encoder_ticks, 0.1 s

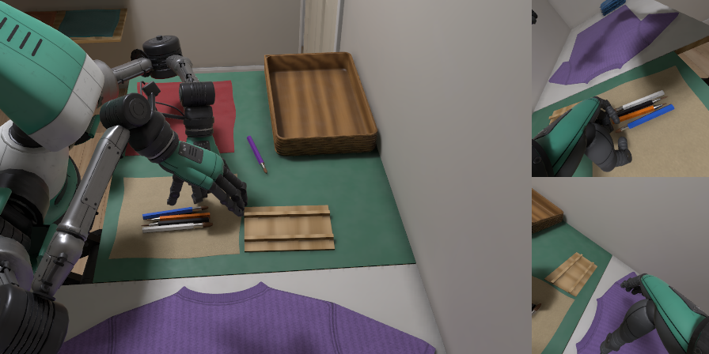R joints 144 56 -78 120 -88 98 -116, 473 -153 234, 0 0 -100, 100 0 0, 96, tips 15 -12 123, 21 106 124, 4 106 125, -13 107 122, -28 104 102. L joints 102 53 -68 126 101 -76 4, 411 61 45, -18 9 -98, -31 94 15, 15, tips 17 -26 106, 17 -67 108, 7 -44 74, -10 -40 66, -21 -39 60. Torso joints 90. Base. Camera 589 -859 937, -1 74 -68, 100 2 0
3682,2685,1156,3414,1051,3167,729,96,15,-12,123,21,106,124,4,106,125,-13,107,122,-28,104,102,3204,2653,1275,3486,3194,1180,2093,15,17,-26,106,17,-67,108,7,-44,74,-10,-40,66,-21,-39,60,90,0,0,2048

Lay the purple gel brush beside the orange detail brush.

3682,2685,1156,3415,1050,3166,729,96,15,-12,123,21,106,124,4,106,125,-13,107,122,-28,104,102,3202,2723,1279,3520,3146,1203,2162,15,17,-26,106,17,-68,108,7,-44,73,-10,-41,65,-21,-39,60,90,0,0,2048
